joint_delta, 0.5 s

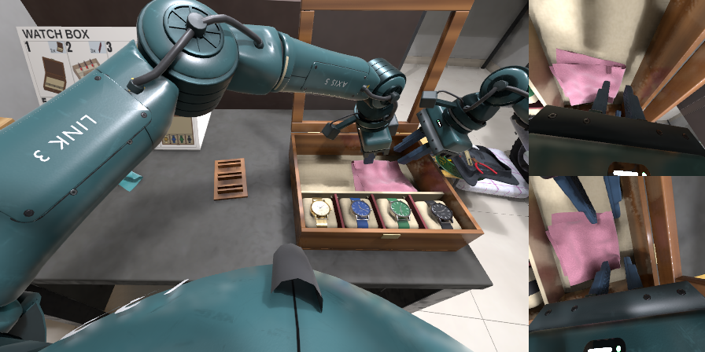R joints 73 58 -71 87 -84 75 -73, 537 -286 61, 17 37 -91, 97 9 22, 26. L joints 103 -20 -121 52 -62 52 158, 526 -199 64, 23 -28 -93, 97 8 22, 26. Torso joints 259. Base. Head 6 49. Camera 107 8 434, 66 7 -75, 10 -100 0

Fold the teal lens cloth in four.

R530517515530511538535500 L544513526529514525506500 E500500
